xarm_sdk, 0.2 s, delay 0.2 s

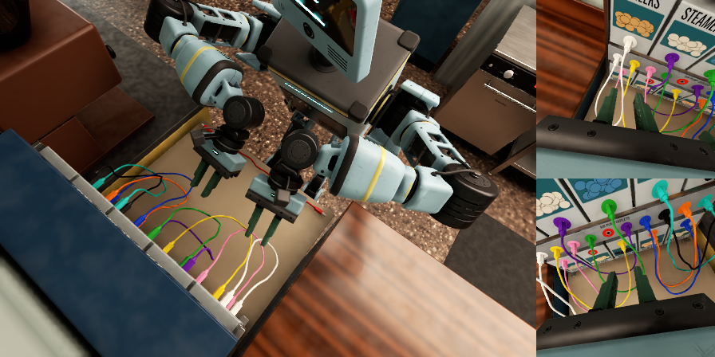R 574 -39 255, 70 -6 -71, -9 -100 -1, 28. L 588 144 285, 71 10 -69, 14 -99 0, 28. Base. Camera 734 234 899, -39 -23 -89, -61 79 7
right.set_servo_cartesian([574.3, -38.6, 255.3, -179.4, -44.7, -5.9])
right.set_gripper_position(214)
left.set_servo_cartesian([587.8, 144.0, 285.0, 180.0, -46.0, 8.1])
left.set_gripper_position(214)
base.move(0.0, 0.0, 0.0)

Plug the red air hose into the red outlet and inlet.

right.set_servo_cartesian([515.2, -99.3, 265.3, -180.0, -44.2, -22.3])
left.set_servo_cartesian([514.6, 163.8, 278.6, 180.3, -45.7, 24.5])
